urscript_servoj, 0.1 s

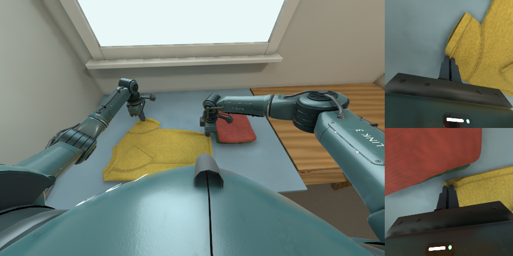R joints 78 11 -108 70 -96 67 -33, 500 -38 19, 1 0 -100, -100 -8 -1, 3. L joints 46 28 -33 60 41 -93 -75, 561 324 33, 1 1 -100, -100 -8 -1, 3. Torso joints 444. Base. Head 5 52. Camera 104 7 565, 61 5 -79, 9 -100 0
servoj([1.3530, 0.1989, -1.8821, 1.2229, -1.6715, 1.1626, -0.5675]) # right
rq_move(249) # right
servoj([0.7983, 0.4849, -0.5686, 1.0527, 0.7105, -1.6300, -1.3066]) # left
rq_move(249) # left
set_torso([0.444])
set_base([0.000, 0.000, 0.0000])
set_head([0.0884, 0.9066])

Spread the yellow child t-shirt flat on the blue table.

servoj([1.3771, 0.2322, -1.8981, 1.3165, -1.7308, 1.1353, -0.4854]) # right
rq_move(253) # right
servoj([0.7443, 0.5385, -0.5434, 1.2167, 0.7195, -1.6604, -1.2549]) # left
rq_move(251) # left
